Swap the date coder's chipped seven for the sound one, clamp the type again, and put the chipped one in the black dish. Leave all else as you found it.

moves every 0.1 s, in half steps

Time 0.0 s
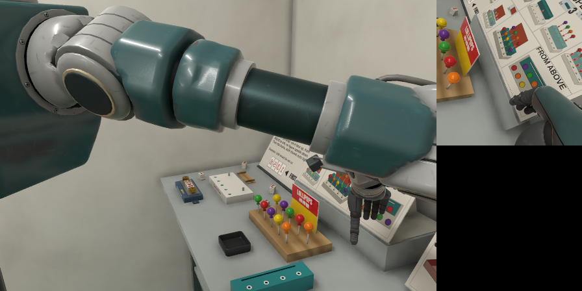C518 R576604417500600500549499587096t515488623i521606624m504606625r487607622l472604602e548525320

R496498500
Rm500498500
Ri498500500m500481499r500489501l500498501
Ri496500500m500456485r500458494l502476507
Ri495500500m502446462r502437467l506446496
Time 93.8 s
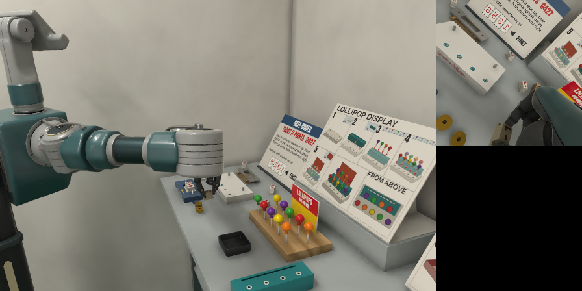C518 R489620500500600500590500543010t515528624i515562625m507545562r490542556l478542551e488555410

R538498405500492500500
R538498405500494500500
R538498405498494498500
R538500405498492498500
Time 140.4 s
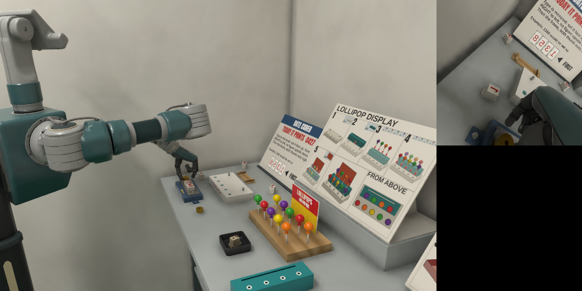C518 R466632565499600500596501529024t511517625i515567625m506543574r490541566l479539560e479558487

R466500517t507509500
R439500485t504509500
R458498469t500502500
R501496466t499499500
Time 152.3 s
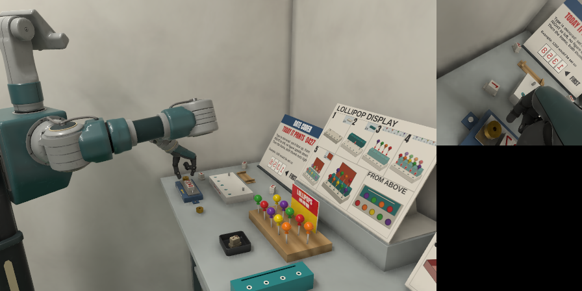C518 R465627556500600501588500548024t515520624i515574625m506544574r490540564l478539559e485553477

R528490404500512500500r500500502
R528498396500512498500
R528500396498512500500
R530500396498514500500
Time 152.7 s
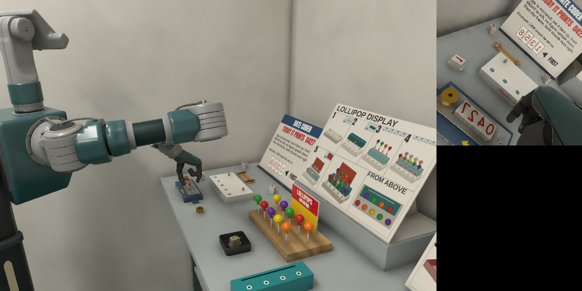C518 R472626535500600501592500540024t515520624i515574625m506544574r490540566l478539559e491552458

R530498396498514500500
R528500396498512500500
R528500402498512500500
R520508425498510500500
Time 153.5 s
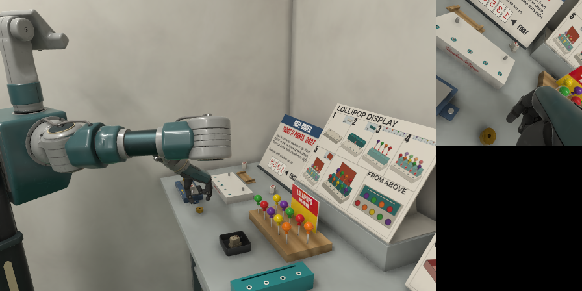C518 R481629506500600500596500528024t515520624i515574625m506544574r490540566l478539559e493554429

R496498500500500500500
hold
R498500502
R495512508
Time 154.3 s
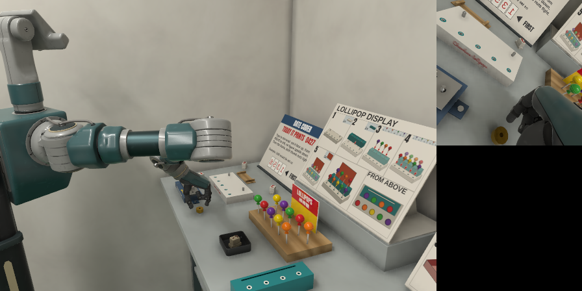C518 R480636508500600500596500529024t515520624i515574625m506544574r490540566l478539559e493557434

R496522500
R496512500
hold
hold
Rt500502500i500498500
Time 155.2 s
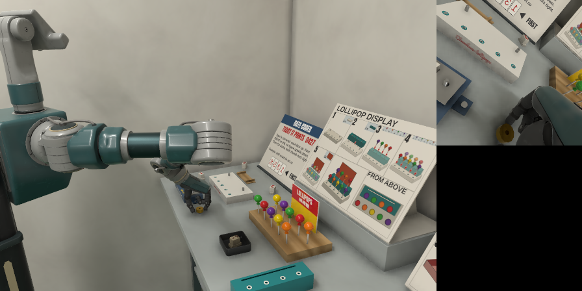C518 R480639508500600500596500529016t515525624i515568625m506544574r490540566l478539559e493558435

Rt500503500i500495500
Rt500503500i500495500
Rt500504500i500494500
Rt500501500i500497499
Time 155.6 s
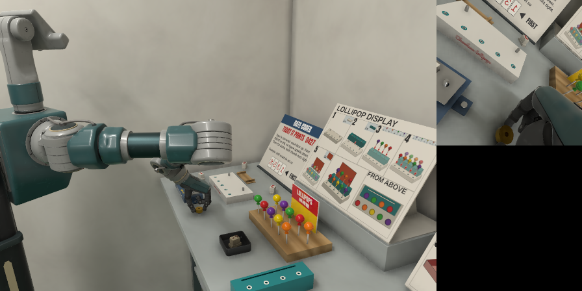C518 R480639508500600500596500529013t515527624i515565626m506544574r490540566l478539559e493558435

Rt500507498i501492497m500500499r500500499l501500499
Rt501512497i502487496m500500497r500500497l501500497
R498500500t501515496i502487496
R498498500i502487496m500500497r500500497l501500497
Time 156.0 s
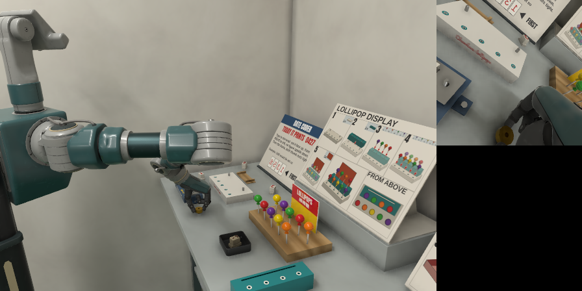C518 R480639508500600500596500529011t515527624i515563625m507544571r490540563l479539557e493558435

R498480500t501515496i502487496m500500497r500500497l501501497
R498458502m500500497
R495446510m500500497r500500497l500500498
R492446523m500500497l500500498
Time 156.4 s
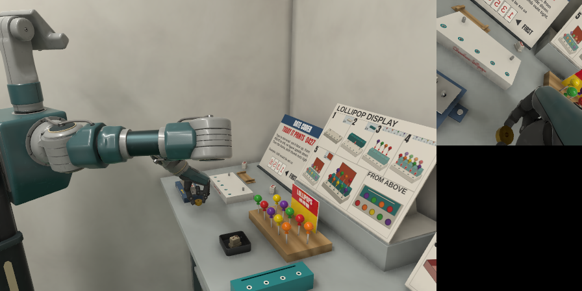C518 R480632509500600500596500529011t515527624i515563625m507544568r490540560l479540554e493556433

R488462551m500500497r500501497
R482482575
R479496583m500500497l500501499e497488588
R480500577
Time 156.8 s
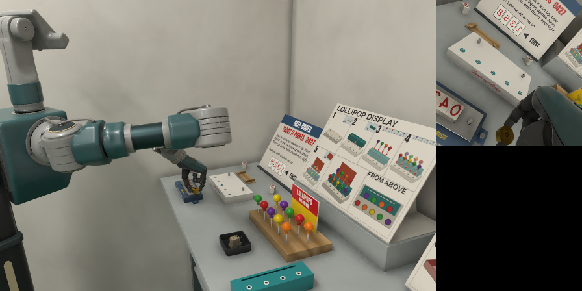C518 R476627525500600500596500529011t515527624i515563625m507544564r490541557l479540552e493552448

R485502559m500501498r500501499l500501499
R489506537
R495504518
Rr499501499l500501500
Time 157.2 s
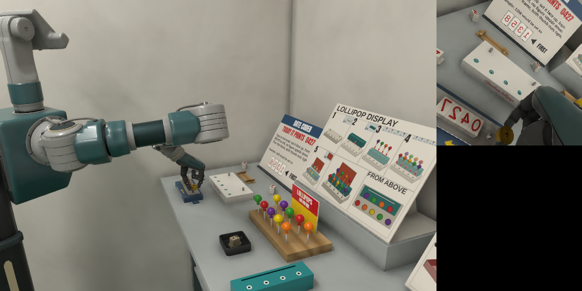C518 R475628532500600500596500529012t515527624i515563625m507545563r490542557l478541551e491553458

hold
hold
R496500502
R494500505
R491500509
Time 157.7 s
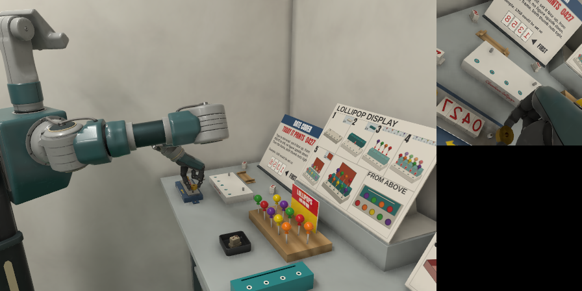C518 R474629533500600500596500529012t515527624i515563625m507545563r490542556l478542551e491553458

R491502509
R493502509
R493502509
R493502509
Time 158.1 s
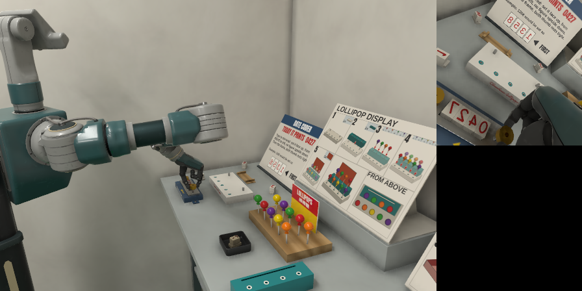C518 R473629535500600500596500529012t515527624i515563625m507545563r490542556l478542551e491553461

R494504505
R496504502
R498506500
R498508500
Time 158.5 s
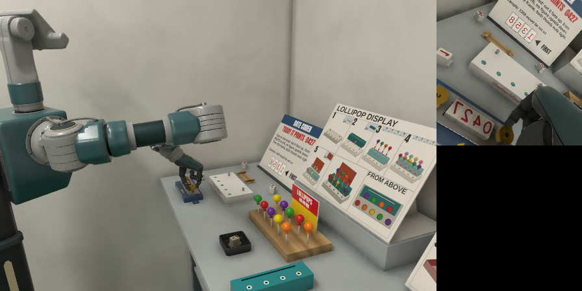C518 R473630536500600500596500529012t515527624i515563625m507545563r490542556l478542551e490554462

R498510500
R498508498
R498504500
R498502500
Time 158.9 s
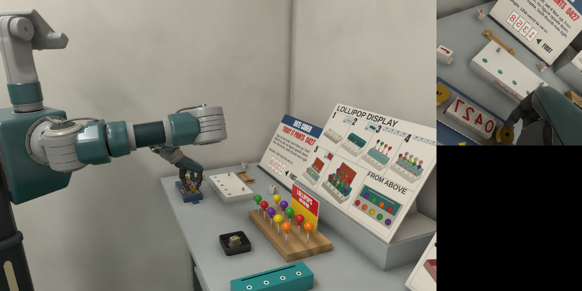C518 R473632535500600500596500529012t515527624i515563625m507545563r490542556l478542551e490555462

hold
R498500500
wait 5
R498498500t501508498i501493498
R502498498t500501500i500499500
R521498486t500499500i500501500
R536500477t500499500i500502500
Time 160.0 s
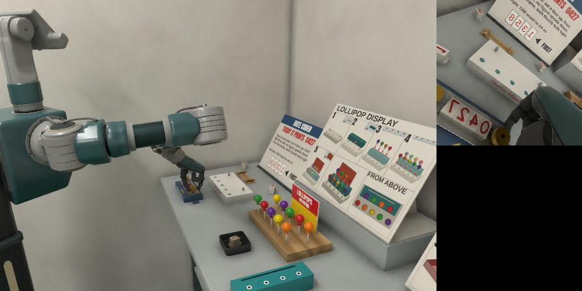C518 R475632534500600500596500529018t515521625i515563625m507545563r490542556l478542551e491555460

R521500492500502498500t500501499i500503500
R492498519t500502499i500503500
R479498536
R479498538t505502500
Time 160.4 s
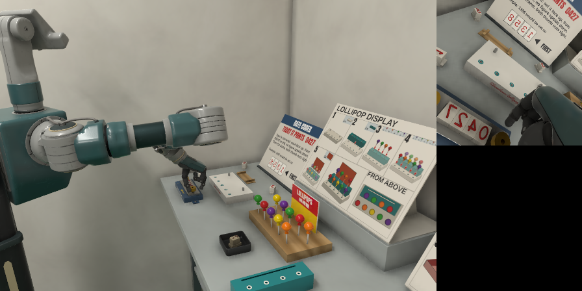C518 R475632536500600499596500529023t508517624i515567625m507545563r490542556l478542551e491555462

R464498517t509505500
R450498492t508508500
R466498473t502504500i500502500m500499503r500499502l500499501
R497498468t499501500m500499505r500497503l500500503
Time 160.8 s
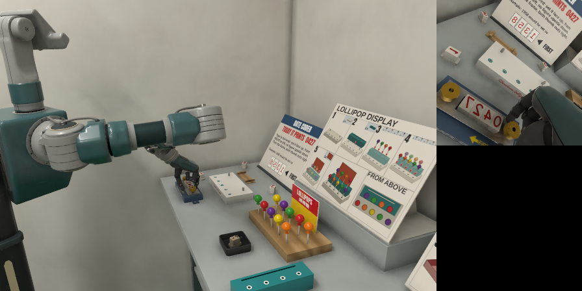C518 R469632536501600501596499529020t517525624i516574626m507544564r490541557l478541552e490556465

R504500456m500499505r500498503
R502500456i499492499l500500502
R527500484i500491499r500501501
R557500517r500501501
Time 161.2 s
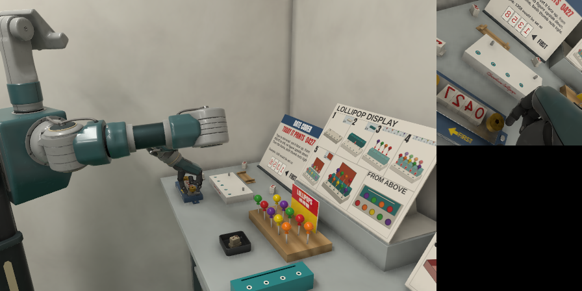C518 R474632530501600500596499528016t515524624i515568625m507543568r490540560l478541554e491555458

R538500531i500501500m500500502r500501503l500500502
R495500532m500499503r500500504l501498503
R479498534m499499503r500499504l501498503
R481498537t506501501m499500502r500500502l501499502
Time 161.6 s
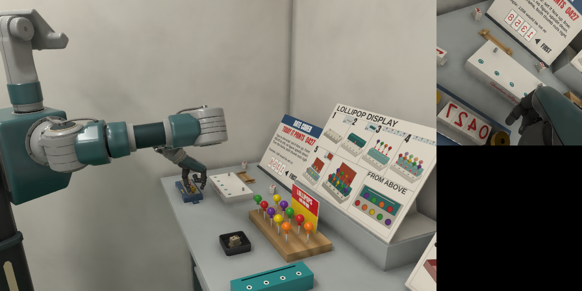C518 R475632536500600499596500529023t508518624i515569625m506542571r490540564l478539558e491556461

R466498519t510505501m500501502r500500501
R450498494t509509500
R466498473t503504499r500500501l500500501
R495498465t499501500m500500501
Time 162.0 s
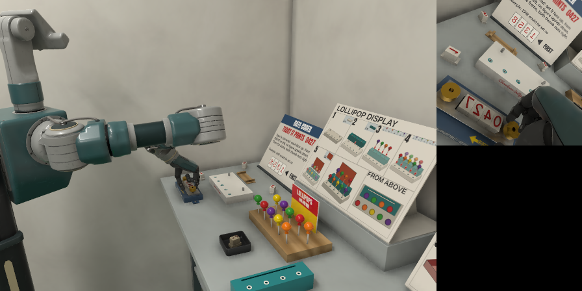C518 R469632536501600500596499529019t517525624i515574626m507543573r490540565l478540559e490556465

R504500456t498499500e509492467
R501500458t498499500i500492499
R527500484i500491499
R557500515
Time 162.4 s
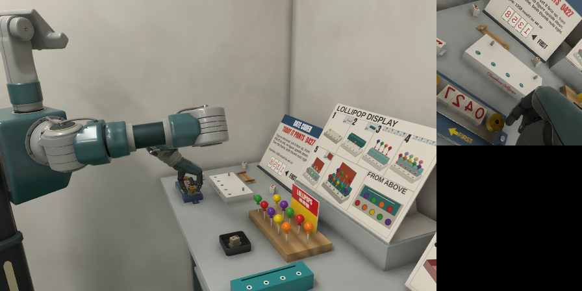C518 R474632530501600500596499528016t515524624i515568625m507543573r490540565l478540559e491555458

R538502529i499500500m500500501
R495500532i500502500
R479498536
R481498537t506501500
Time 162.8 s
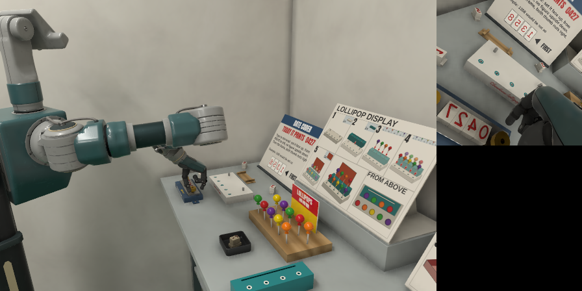C518 R475632536500600499596500529023t508518624i515569625m507543574r490540565l478540559e491555462

R466498519t510505500
R450498492t509509500
R466498473t503504500
R495498465t499500500r500500501
